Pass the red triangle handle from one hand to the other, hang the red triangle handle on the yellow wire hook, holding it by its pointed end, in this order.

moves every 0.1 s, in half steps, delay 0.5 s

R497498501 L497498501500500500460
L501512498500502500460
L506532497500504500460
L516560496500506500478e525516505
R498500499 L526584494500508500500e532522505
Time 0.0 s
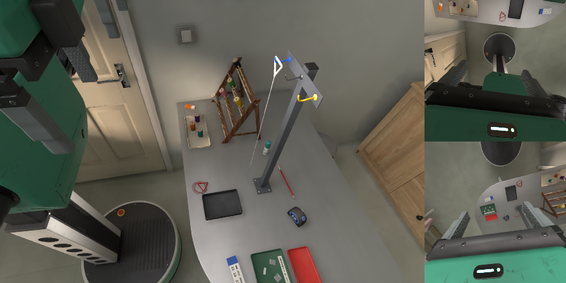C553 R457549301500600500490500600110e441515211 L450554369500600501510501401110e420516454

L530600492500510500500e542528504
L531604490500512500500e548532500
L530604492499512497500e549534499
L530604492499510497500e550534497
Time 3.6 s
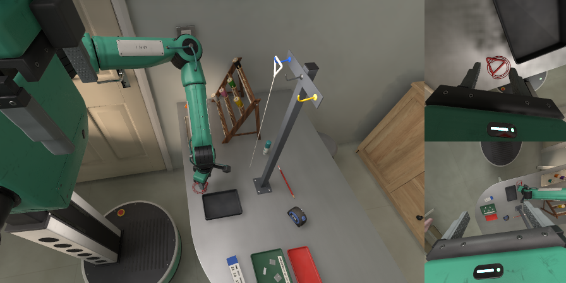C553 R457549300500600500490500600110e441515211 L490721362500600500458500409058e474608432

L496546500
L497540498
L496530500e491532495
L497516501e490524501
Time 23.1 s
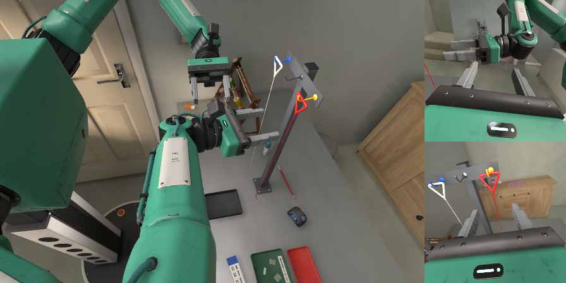C553 R531597338594513531531502405066e486550236 L497593353507511401400501493070e435548469

hold
hold
hold
hold
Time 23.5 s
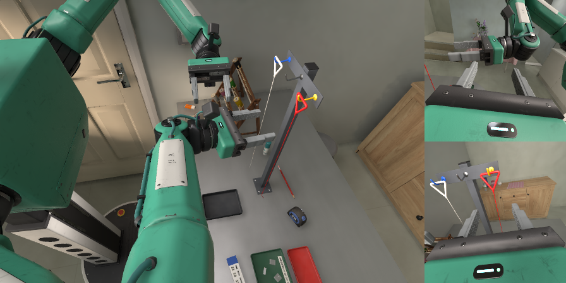C553 R530597337594512531531501405066e486551236 L497593354507511401400501493070e436548469

hold
hold
hold
hold
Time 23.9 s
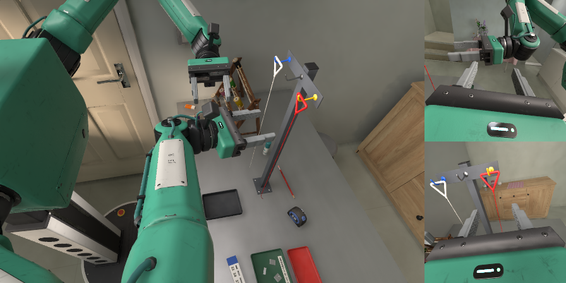C553 R529597337594512531531501405066e486551236 L497593354507511401400501493070e435548469

hold
hold
hold
hold
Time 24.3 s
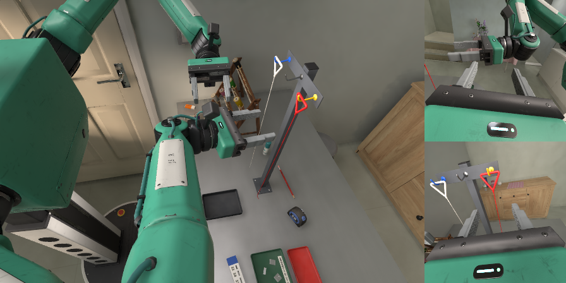C553 R530597337594512531531501405066e486551236 L497593354507511401400501493070e435548469

hold
hold
hold
hold
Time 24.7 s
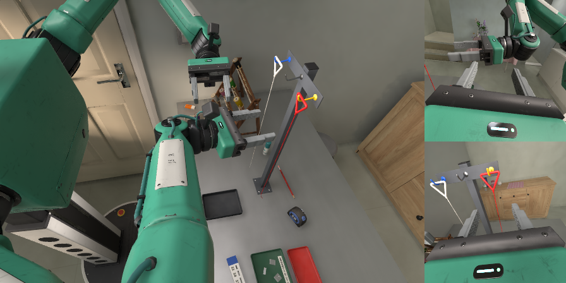C553 R530597337594512531531501405066e486551236 L497593354507511401400501493070e435548469

hold
hold
hold
hold
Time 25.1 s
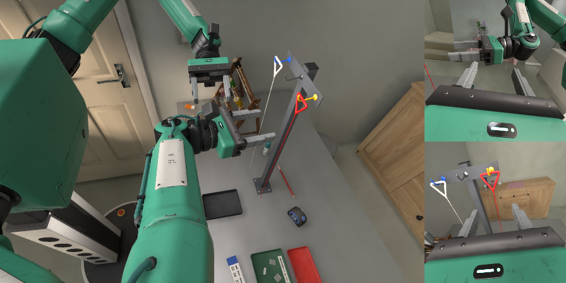C553 R530597337594512531531501405066e486551236 L497593354507511401400501493070e435548469

done
